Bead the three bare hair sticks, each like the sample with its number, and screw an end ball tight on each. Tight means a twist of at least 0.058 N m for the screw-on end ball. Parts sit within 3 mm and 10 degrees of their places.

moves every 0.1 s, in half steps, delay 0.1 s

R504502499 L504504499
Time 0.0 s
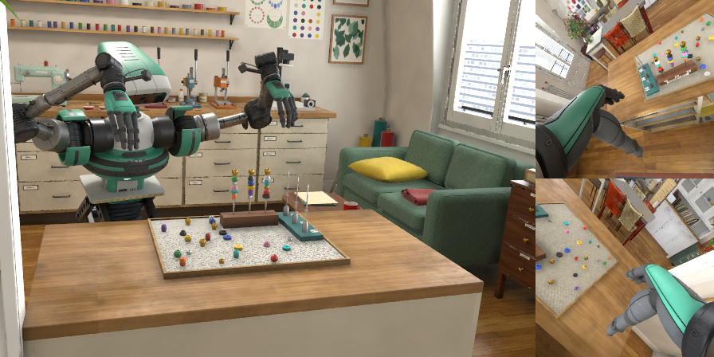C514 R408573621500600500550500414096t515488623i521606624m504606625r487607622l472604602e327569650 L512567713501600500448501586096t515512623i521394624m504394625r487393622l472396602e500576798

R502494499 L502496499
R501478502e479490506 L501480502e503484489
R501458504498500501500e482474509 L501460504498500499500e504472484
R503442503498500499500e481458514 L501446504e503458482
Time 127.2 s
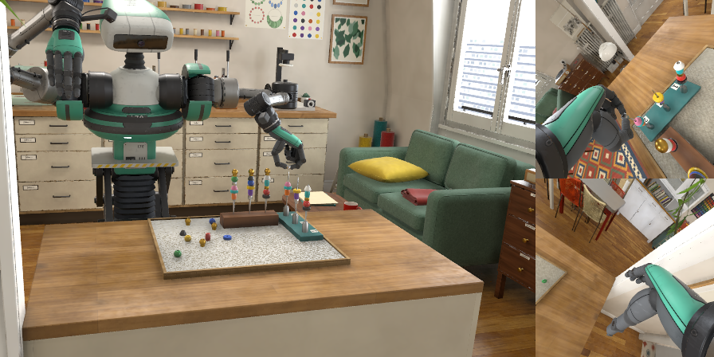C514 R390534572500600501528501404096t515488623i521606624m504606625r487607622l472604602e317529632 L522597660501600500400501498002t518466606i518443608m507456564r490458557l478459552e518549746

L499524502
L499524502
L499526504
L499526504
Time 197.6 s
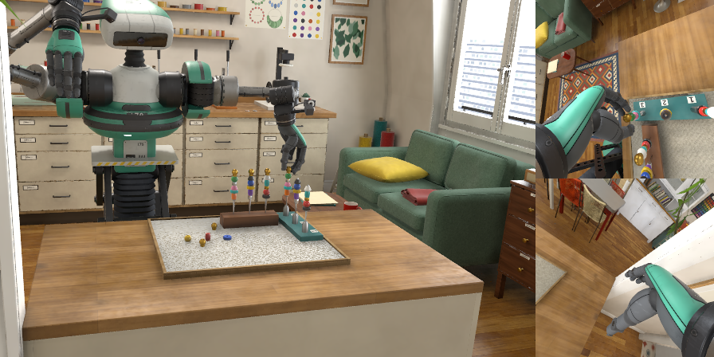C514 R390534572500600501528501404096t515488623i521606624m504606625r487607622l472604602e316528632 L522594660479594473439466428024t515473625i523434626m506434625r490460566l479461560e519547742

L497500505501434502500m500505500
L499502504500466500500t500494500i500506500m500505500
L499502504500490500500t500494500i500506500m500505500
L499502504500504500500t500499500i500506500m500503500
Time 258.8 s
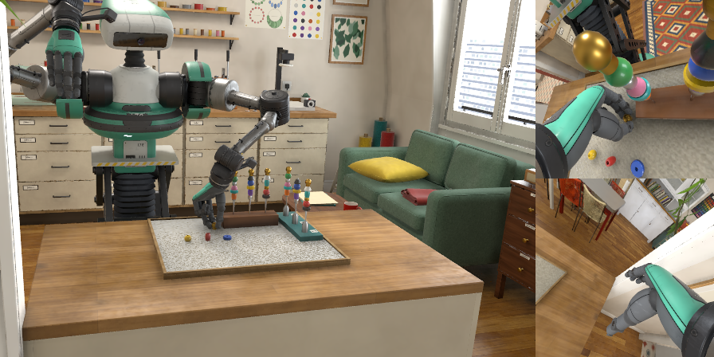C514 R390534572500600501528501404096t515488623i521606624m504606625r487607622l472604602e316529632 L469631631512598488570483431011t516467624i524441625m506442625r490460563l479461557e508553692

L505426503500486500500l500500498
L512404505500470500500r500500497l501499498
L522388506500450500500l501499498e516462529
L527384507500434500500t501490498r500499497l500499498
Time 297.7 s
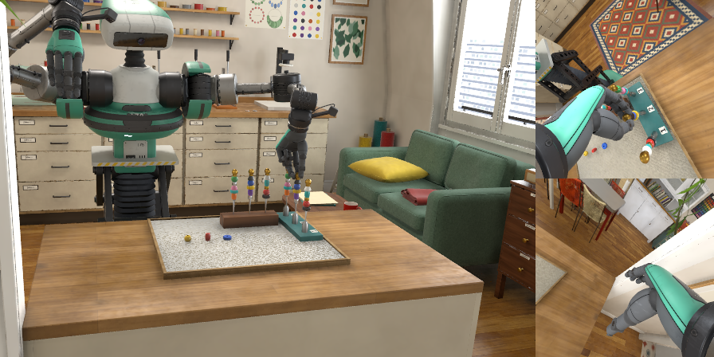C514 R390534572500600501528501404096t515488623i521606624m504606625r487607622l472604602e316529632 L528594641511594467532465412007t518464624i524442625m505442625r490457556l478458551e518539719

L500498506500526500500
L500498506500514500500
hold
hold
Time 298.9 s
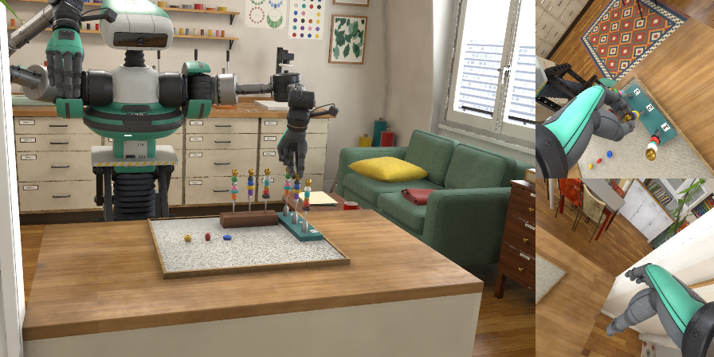C514 R390534572500600501528501404096t515488623i521606624m504606625r487607622l472604602e316529632 L528594641507594466521465409014t518468624i524438626m505439625r490457556l478458551e519540719

Lt498504500i500496500m501494500r500502506l501502505
Lt498502500m501498500r500501504l500501503
L497496505t498499500i500502500m501502500r500503504l500500504
L497486505r500501505l500501504
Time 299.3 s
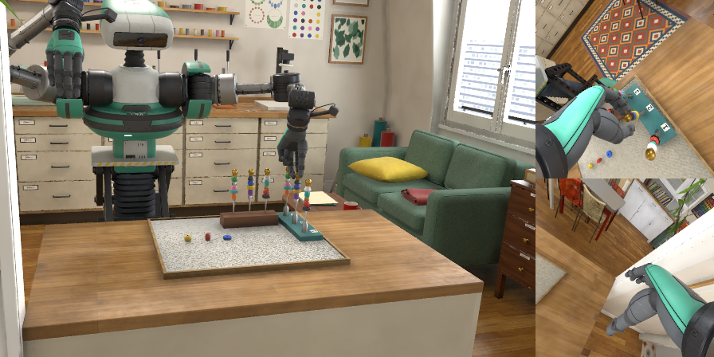C514 R390534572500600501528501404096t515488623i521606624m504606625r487607622l472604602e316529632 L528594641507594466521465409025t516473624i524433626m506433625r490459561l478460555e519540719

L499466504t499505500i500495500m500495500l501501504
L499442502t500512500i500488500m500488500
L493420506t500517500i500483500m500483500r500500502
L483406513t500518500i500482500m500482500r500500501l500500501e490466472
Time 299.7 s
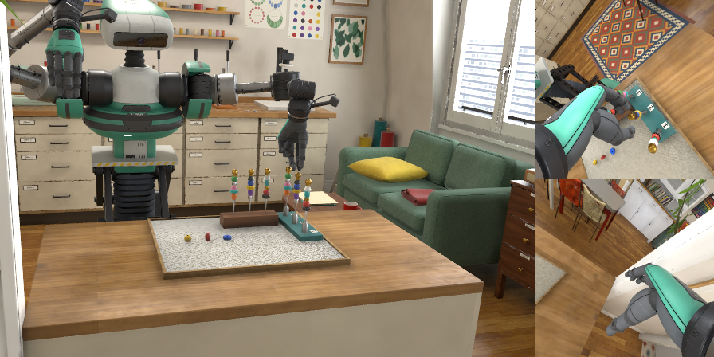C514 R390534572500600501528501404096t515488623i521606624m504606625r487607622l472604602e316529632 L528585642507594466521465409038t515479624i524427626m506426625r490460565l479461559e518538719

L463402525t500514500m500487500e488448487
L440408537t500508500e485432500
L419428551e486438516
L403452562502500499500i500499500e490458524
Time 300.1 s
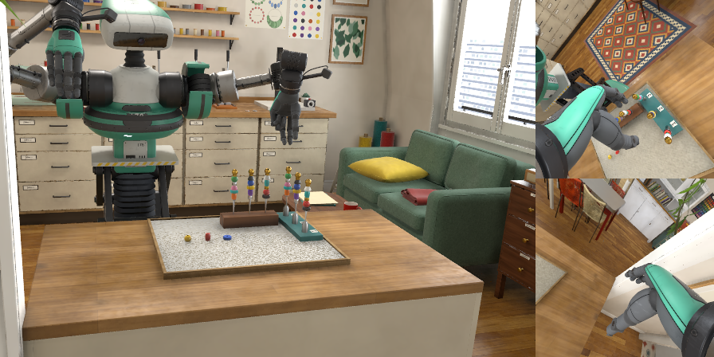C514 R390534572500600501528501404096t515488623i521606624m504606625r487607622l472604602e316529632 L519566647508594465520465409069t515495624i524412626m507411625r490460566l479461560e517530722

L400476565e495480520
L409492560e499494513
L428502549e498494501
L449504535
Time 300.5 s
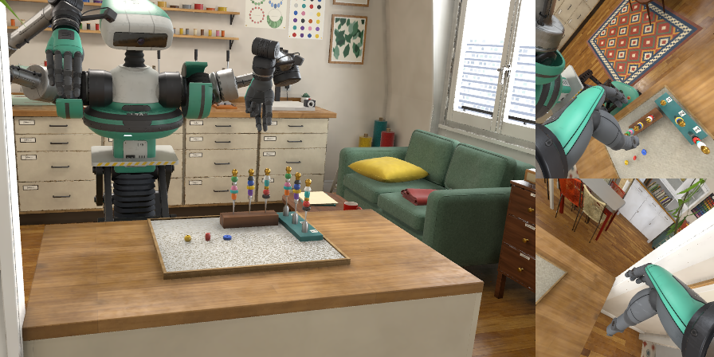C514 R390534572500600501528501404096t515488623i521606624m504606625r487607622l472604602e316528632 L501561658509593466520464409070t515496624i524411626m507411625r490460566l479461560e517527731

L470504521
hold
hold
hold
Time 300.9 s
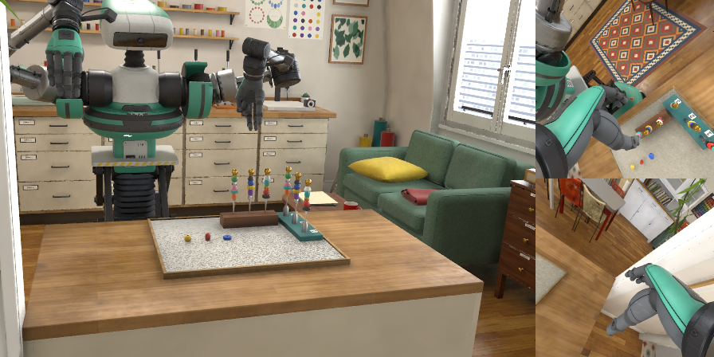C514 R390534572500600501528501404096t515488623i521606624m504606625r487607622l472604602e316529632 L496562661509594466520465409070t515496624i524411626m507411625r490460566l479461560e517528733

hold
hold
hold
hold
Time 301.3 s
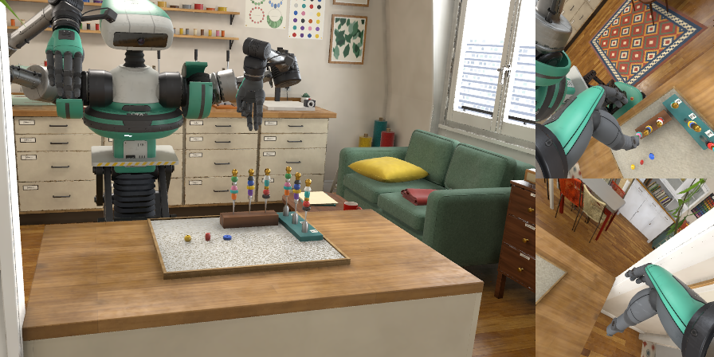C514 R390534572500600501528501404096t515488623i521606624m504606625r487607622l472604602e316529632 L496562661508594466520465408070t515496624i524411626m507411625r490460566l479461560e517528733

hold
hold
hold
hold
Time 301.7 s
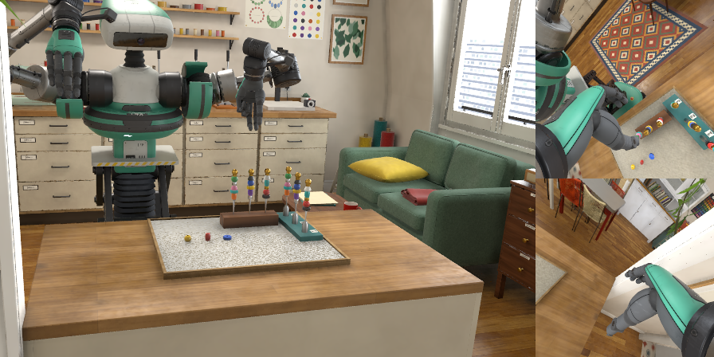C514 R390534572500600501528501404096t515488623i521606624m504606625r487607622l472604602e316529632 L496562661508594466520465408070t515496624i524411626m507411625r490460566l479461560e517528733

done
